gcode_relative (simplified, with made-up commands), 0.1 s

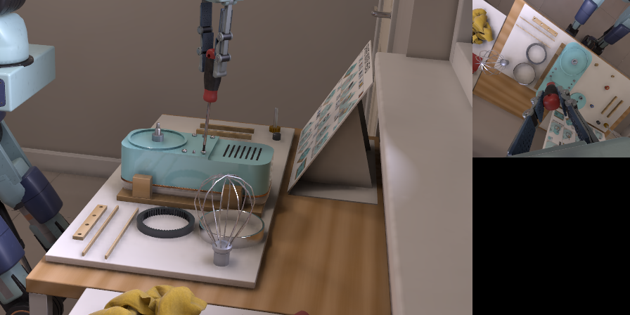R 506 -130 1024, -1 1 -100, -72 70 1, 31. Base. Camera 685 -1514 1366, -8 93 -35, 99 11 6

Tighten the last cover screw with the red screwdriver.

G91 G1 X0.4 Y-0.7 Z0.0 A0.0 B0.0 C-4.7 S21.6
